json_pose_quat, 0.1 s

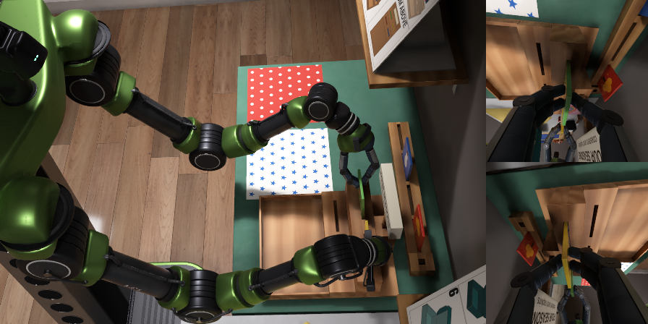R 713 -98 168, 10 49 -87, -99 1 -12, 1, tips 0 -10 145, 12 9 146, -12 8 147. L 711 99 168, 11 -48 -87, 99 2 11, 1, tips 0 9 145, 12 -9 146, -12 -9 146. Base. Camera 539 -741 1433, -8 58 -81, 100 1 -9
{"right": {"position": [0.713, -0.098, 0.168], "rotation": [0.217, -0.692, 0.675, 0.137], "gripper": 0.001, "thumb": [0.000, -0.010, 0.145], "index": [0.012, 0.009, 0.146], "middle": [-0.012, 0.008, 0.147]}, "left": {"position": [0.711, 0.099, 0.168], "rotation": [0.216, 0.686, 0.681, -0.135], "gripper": 0.001, "thumb": [0.000, 0.009, 0.145], "index": [0.012, -0.009, 0.146], "middle": [-0.012, -0.009, 0.146]}, "base": [0.000, 0.000, 0.000]}

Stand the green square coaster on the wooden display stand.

{"right": {"position": [0.716, -0.092, 0.163], "rotation": [0.219, -0.680, 0.693, 0.100], "gripper": 0.000, "thumb": [0.000, 0.003, 0.140], "index": [0.012, -0.004, 0.140], "middle": [-0.012, -0.005, 0.141]}, "left": {"position": [0.714, 0.094, 0.163], "rotation": [0.217, 0.674, 0.699, -0.097], "gripper": 0.000, "thumb": [0.000, -0.004, 0.140], "index": [0.012, 0.001, 0.142], "middle": [-0.012, 0.003, 0.141]}}
